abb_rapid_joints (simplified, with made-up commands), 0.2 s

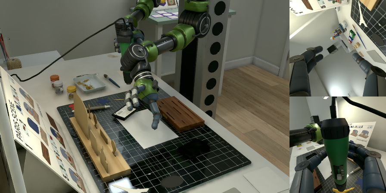R joints -41 -19 102 94 -51 -6, 351 162 229, 62 78 -5, 78 -62 -2, 42, tips 0 -30 145, 12 30 146, -12 27 145. L joints 20 -5 94 -52 -73 27, 474 547 174, 50 85 -15, -61 22 -76, 75, tips 0 47 146, 12 -46 147, -12 -45 147. Torso joints 702. Base. Camera 817 1213 634, -40 -78 -47, -89 46 0
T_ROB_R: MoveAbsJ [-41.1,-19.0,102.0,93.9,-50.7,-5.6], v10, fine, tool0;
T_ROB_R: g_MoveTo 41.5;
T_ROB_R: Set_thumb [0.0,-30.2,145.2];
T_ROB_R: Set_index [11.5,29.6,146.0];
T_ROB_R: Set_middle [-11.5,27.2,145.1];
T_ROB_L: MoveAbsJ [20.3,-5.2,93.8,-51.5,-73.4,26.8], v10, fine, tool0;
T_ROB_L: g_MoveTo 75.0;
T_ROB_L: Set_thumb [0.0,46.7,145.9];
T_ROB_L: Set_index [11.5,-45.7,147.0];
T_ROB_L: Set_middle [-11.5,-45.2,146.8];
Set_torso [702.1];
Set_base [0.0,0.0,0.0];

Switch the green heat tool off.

T_ROB_R: MoveAbsJ [-43.7,-17.0,106.5,81.9,-40.2,13.7], v300, fine, tool0;
T_ROB_R: g_MoveTo 27.0;
T_ROB_R: Set_thumb [0.0,-0.7,135.2];
T_ROB_R: Set_index [11.5,7.2,139.8];
T_ROB_R: Set_middle [-11.5,4.7,137.9];
T_ROB_L: MoveAbsJ [20.3,-5.1,93.7,-51.5,-73.4,26.7], v10, fine, tool0;
T_ROB_L: g_MoveTo 75.6;
T_ROB_L: Set_index [11.5,-45.3,147.0];
T_ROB_L: Set_middle [-11.5,-45.4,146.8];
Set_base [0.0,0.1,0.0];
